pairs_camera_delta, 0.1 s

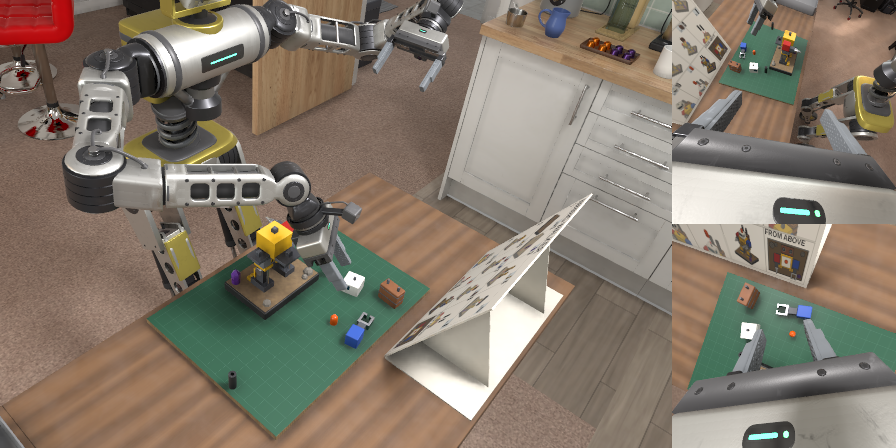R 11 87 1011, 42 73 54, -12 64 -76, 54. L 143 -329 1229, -52 84 -15, -82 -43 38, 110. Base. Camera 1666, 10 -76 -64

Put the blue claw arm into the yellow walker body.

R: position x=+18 y=+34 z=-6 rotation rx=-1.7 ry=+10.4 rz=+6.1 | L: position x=+0 y=+0 z=+0 rotation rx=+0.0 ry=+0.0 rz=+0.1
